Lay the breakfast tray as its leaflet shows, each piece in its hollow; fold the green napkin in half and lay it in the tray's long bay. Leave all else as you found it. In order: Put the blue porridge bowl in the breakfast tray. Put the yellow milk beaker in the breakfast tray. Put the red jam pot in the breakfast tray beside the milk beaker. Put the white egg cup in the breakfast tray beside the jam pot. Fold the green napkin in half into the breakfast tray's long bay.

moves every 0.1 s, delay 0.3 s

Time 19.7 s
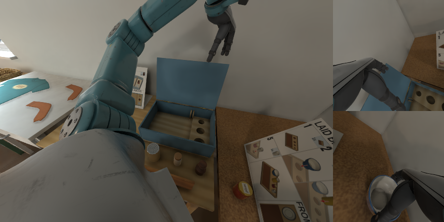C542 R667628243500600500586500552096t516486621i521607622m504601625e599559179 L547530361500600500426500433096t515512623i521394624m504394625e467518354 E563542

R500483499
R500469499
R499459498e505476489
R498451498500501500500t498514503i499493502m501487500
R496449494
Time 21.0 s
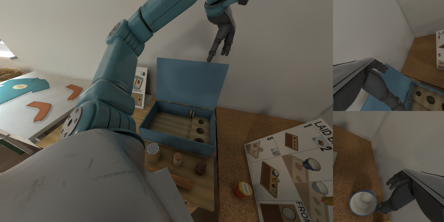C542 R660588232500600501590500544060t515509626i521589627m504580625e600538160 L547530361500600500426500433096t515512623i521394624m504394625e467518354 E563542

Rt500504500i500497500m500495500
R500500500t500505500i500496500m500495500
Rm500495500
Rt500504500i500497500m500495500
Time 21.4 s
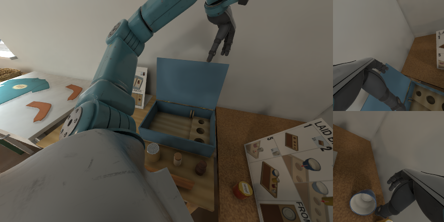C542 R659588232500600500590500544064t515505625i521592626m504575625e599538158 L547530361500600500426500433096t515512623i521394624m504394625e467518354 E563542

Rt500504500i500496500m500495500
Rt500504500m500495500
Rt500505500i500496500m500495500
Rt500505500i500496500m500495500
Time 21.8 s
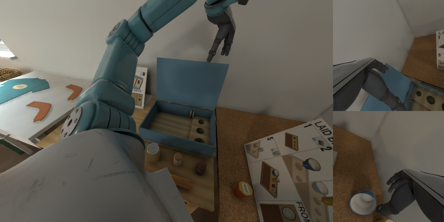C542 R659588232500600500590500544054t515509625i521589626m504569626e599538158 L547530361500600500426500433096t515512623i521394624m504394625e467518354 E563542

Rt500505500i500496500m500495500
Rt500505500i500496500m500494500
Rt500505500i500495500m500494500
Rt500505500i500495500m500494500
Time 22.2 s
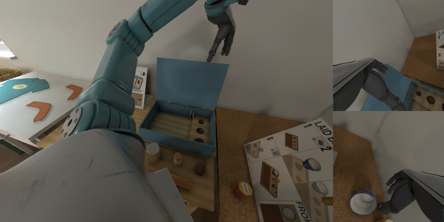C542 R659588232500600500590500544044t515515625i521584626m504563626e599538158 L547530361500600500426500433096t515512623i521394624m504394625e467518354 E563542

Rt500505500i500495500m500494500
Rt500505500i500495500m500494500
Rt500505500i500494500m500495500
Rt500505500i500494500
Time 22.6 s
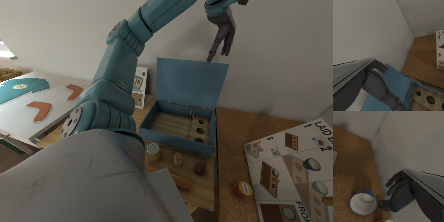C542 R659588232500600500590500544032t515520625i521578626m505556626e599538158 L547530361500600500426500433096t515512623i521394624m504394625e467518354 E563542

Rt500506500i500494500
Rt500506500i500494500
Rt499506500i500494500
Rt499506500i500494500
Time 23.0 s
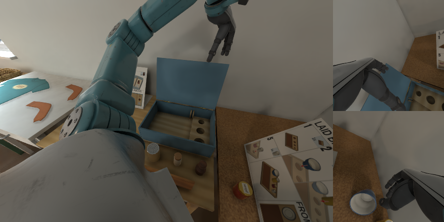C542 R659588232500600500590500544020t516526625i521571626m505551626e599538158 L547530361500600500426500433096t515512623i521394624m504394625e467518354 E563542

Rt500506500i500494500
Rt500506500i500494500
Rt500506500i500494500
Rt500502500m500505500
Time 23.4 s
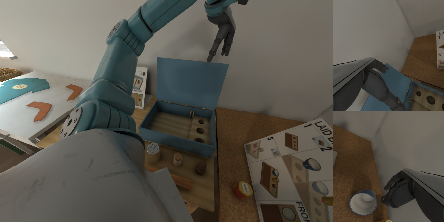C542 R659588232500600500590500544009t515533625i521564626m505550626e599538158 L547530361500600500426500433096t515512623i521394624m504394625e467518354 E563542

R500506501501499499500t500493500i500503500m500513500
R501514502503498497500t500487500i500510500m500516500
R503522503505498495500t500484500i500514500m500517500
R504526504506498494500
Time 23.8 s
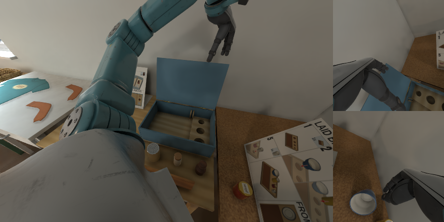C542 R659588232500600500590499544002t515538625i521558626m505553626e599538158 L547530361500600500426500433096t515512623i521394624m504394625e467518354 E563542

R503528505506497494500
R503527504506497494500
R503525503506497495500
R502522503505497495500
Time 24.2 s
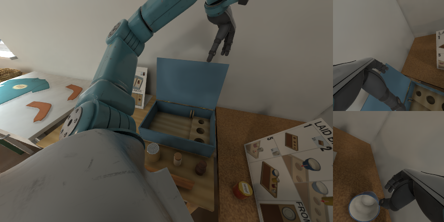C542 R661596233506600506588491546031t515524625i521570626m504570626e599543156 L547530361500600500426500433096t515512623i521394624m504394625e467518354 E563542

R501514502503498497500
hold
R501500501
hold
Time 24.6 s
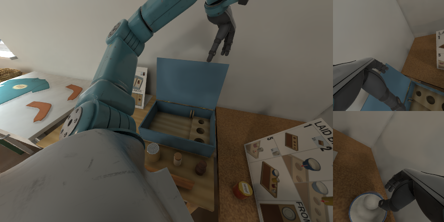C542 R662608236514598515585480549036t515521625i521572626m504572626e598549155 L547530361500600500426500433096t515512623i521394624m504394625e467518354 E563542

hold
hold
R501505500
R501510501501500500500
R502513502
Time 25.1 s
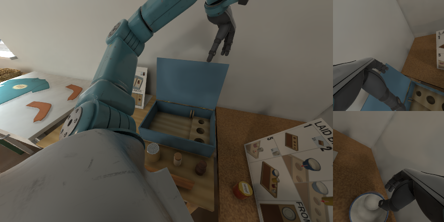C542 R662608236514598516585480549036t515521625i521572626m504572626e598550155 L547530361500600500426500433096t515512623i521394624m504394625e467518354 E563542

R502513502
R502512503500500499500
R502511502
R501506501
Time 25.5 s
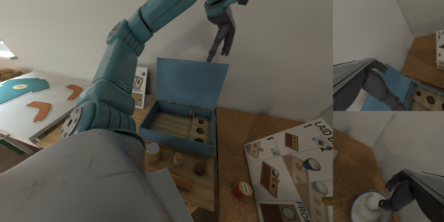C542 R663612236514598517585479549036t515521625i521572626m504572626e598552156 L547530361500600500426500433096t515512623i521394624m504394625e467518354 E563542

hold
R500500500
hold
hold
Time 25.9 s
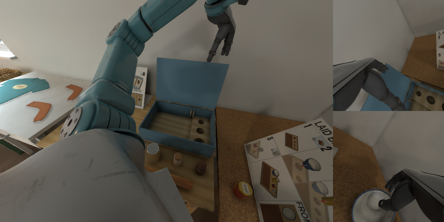C542 R663616237515597517584479549036t515521625i521572626m504572626e598554157 L547530361500600500426500433096t515512623i521394624m504394625e467518354 E563542

Rt500507500i500493500m500494500
hold
Rt500507500i500493500m500494500
Rt500506500i500493500m500494500
Rt500505500i500493500m500494500
Rt500505500m500494500
Rt500506499i500499499m500494499
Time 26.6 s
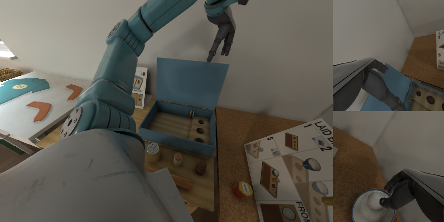C542 R663616237515597517584479549024t515527625i521566626m504566626e598555157 L547530361500600500426500433096t515512623i521394624m504394625e467518354 E563542

Rt500506500m500494500
Rt500505500m500494500
Rt500502499i500496499m500499499
Rt500506498i500493499m500498498
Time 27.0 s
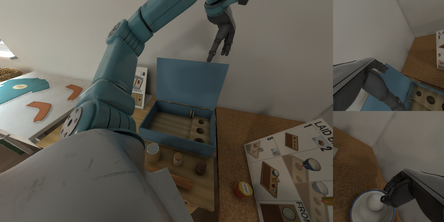C542 R663616237515597517584479549013t515532625i521561626m505560626e598554157 L547530361500600500426500433096t515512623i521394624m504394625e467518354 E563542

Rt501510496i500491498m500496497
Rt501511496
Rt501508497i500495498
Rt500504499
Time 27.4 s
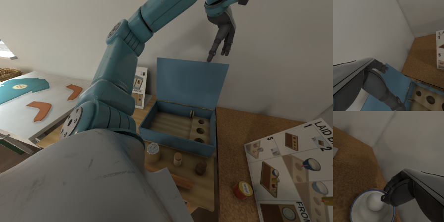C542 R663616237515597517584478549009t515535625i521559625m504559626e598555157 L547530361500600500426500433096t515512623i521394624m504394625e467518354 E563542

hold
hold
Rt500505499
hold
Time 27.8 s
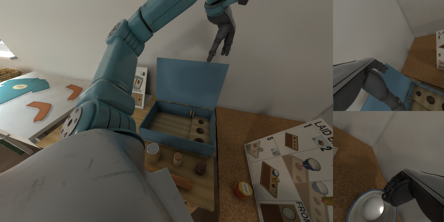C542 R663616237515597517584479549002t516539623i521556624m504556624e598555157 L547530361500600500426500433096t515512623i521394624m504394625e467518354 E563542

hold
R500498500
Rt501505498i500497500
hold
hold
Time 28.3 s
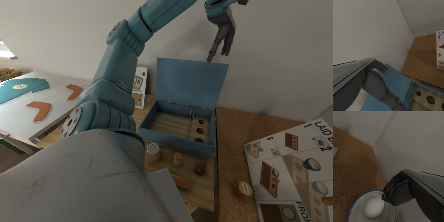C542 R663616237515597517584479549002t515539624i521556624m504556624e598555157 L547530361500600500426500433096t515512623i521394624m504394625e467518354 E563542

R506501503m500498500
R511503506
R513505508499500501500i499497499
R513506508t501506498
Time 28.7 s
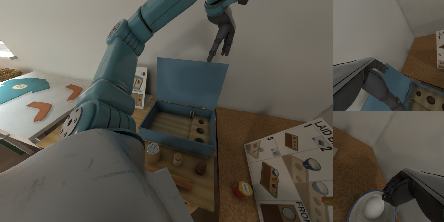C542 R663616237515597517584479549002t515538624i521555625m504556624e598554157 L547530361500600500426500433096t515512623i521394624m504394625e467518354 E563542

R513507508m500498499
R513509508500500501500
R512510507
R511510506i500496499
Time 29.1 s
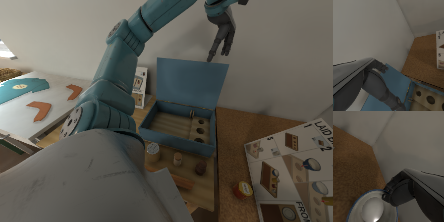C542 R669618240514598516585480549001t515539623i521555625m504555625e599555164 L547530361500600500426500433096t515512623i521394624m504394625e467518354 E563542

R509511505499500500500t500504499
R508510504
R506509503
R505508503500501501500
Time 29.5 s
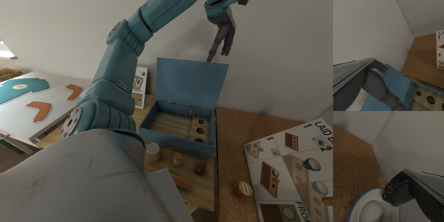C542 R674622243513598516585481549000t515540623i521555625m504555625e600557173 L547530361500600500426500433096t515512623i521394624m504394625e467518354 E563542

R504507502
R503506502
R502504501
hold
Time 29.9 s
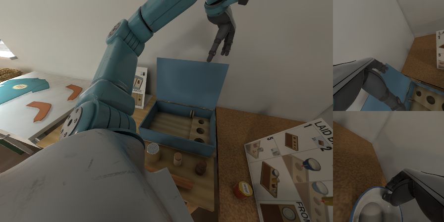C542 R676626244512598515585482549000t515540623i521555625m504555625e599560179 L547530361500600500426500433096t515512623i521394624m504394625e467518354 E563542

hold
hold
Rt500502500i500497499m500499500
Rt501500500i500499500m500499500
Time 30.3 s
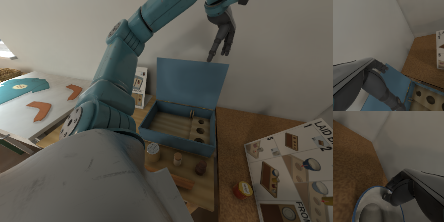C542 R677627245512598515585482549000t515540623i521555625m504555625e598561182 L547530361500600500426500433096t515512623i521394624m504394625e467518354 E563542

Rt500499500i500501500m500501500
Rt500498500i500502500m500502500
Rt500497500i500502500m500503500
Rt500497500i500503500m500503500
Rt500490501i500510500m500509500
Rt500484501i500514500m500514500
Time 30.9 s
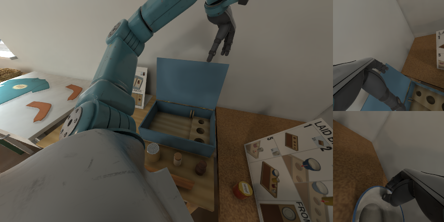C542 R677627245512598515585482549003t515539623i521558626m504557625e598561182 L547530361500600500426500433096t515512623i521394624m504394625e467518354 E563542

Rt500480501i500517500m500518500
Rt500479500i500518500m500517500
Rt500480500i500518500m500518500
Rt500480500i500518500m500519500
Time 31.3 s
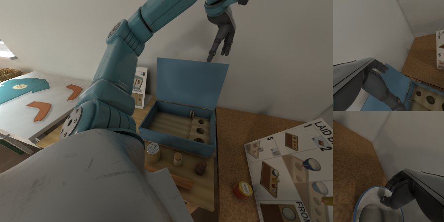C542 R677627245512598515585482549026t515527624i521569626m504568625e598561182 L547530361500600500426500433096t515512623i521394624m504394625e467518354 E563542

Rt500483501i500518500m500519500
Rt500481498i500515499m500519500
Rt500482495i500517495m500518497
Rt500481492i500517492m500517494
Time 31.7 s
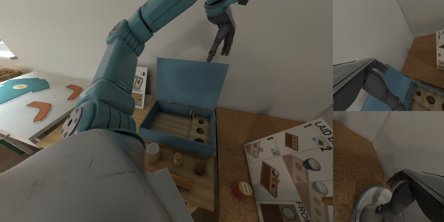C542 R677627245512598515585482549073t515503625i521591626m504590626e598561182 L547530361500600500426500433096t515512623i521394624m504394625e467518354 E563542

Rt501481490i500516491m500518489
Rt499486491i500514490
Rm500509494
Rt500497497i500505496
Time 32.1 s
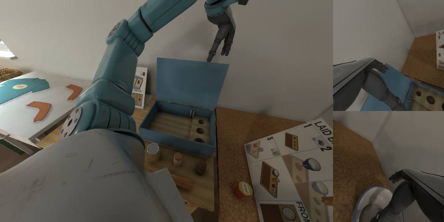C542 R677627245512598515585482549096t515484621i521609622m504610623e598561182 L547530361500600500426500433096t515512623i521394624m504394625e467518354 E563542

hold
hold
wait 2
R500498500
R501495500
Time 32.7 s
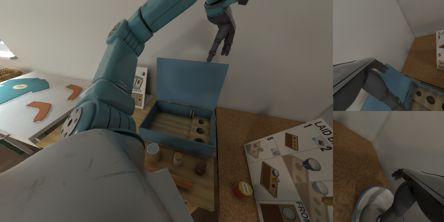C542 R677627245512598515585482549096t515470612i521623613m504624614e598561182 L547530361500600500426500433096t515512623i521394624m504394625e467518354 E563542

R501493500
R500493500
R500494500
R500494500
R500493500
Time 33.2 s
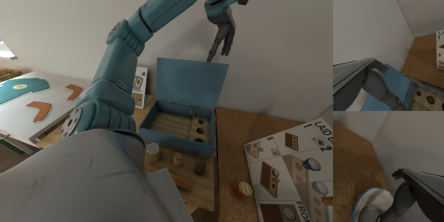C542 R677626245512598515585482549096t515470612i521623613m504624614e599560181 L547530361500600500426500433096t515512623i521394624m504394625e467518354 E563542

R500493499
R500493499
R500493500
R499493500
